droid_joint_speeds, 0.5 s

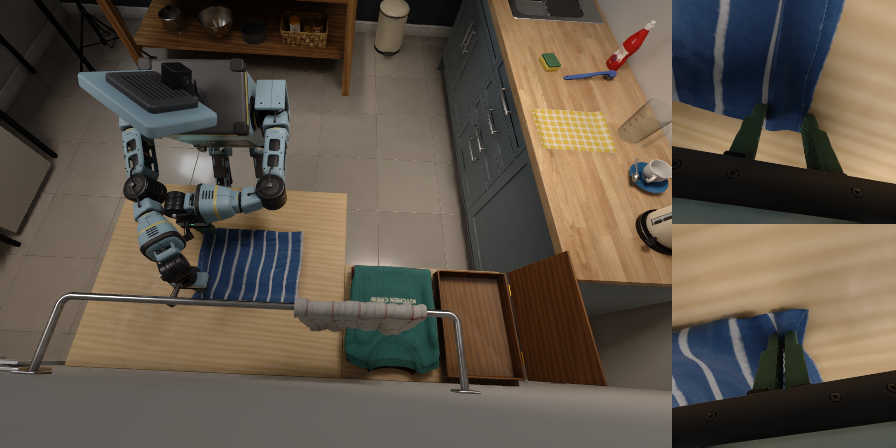R joints 118 -10 -74 25 71 -89 39, 687 -12 15, 8 2 -100, -8 -100 -2, 4. L joints 120 5 -88 93 86 -101 82, 460 -16 18, 1 17 -99, -8 -98 -17, 38. Torso joints 320. Base. Camera 949 420 1131, -41 5 -91, 3 100 4

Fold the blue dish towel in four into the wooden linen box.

[-0.17, 0.50, 0.12, 0.92, -0.01, 0.18, 0.31, 1.00, -0.02, 0.05, 0.06, -0.10, -0.02, 0.08, -0.16, 0.65, 0.000, 0.000, 0.000, 0.000]
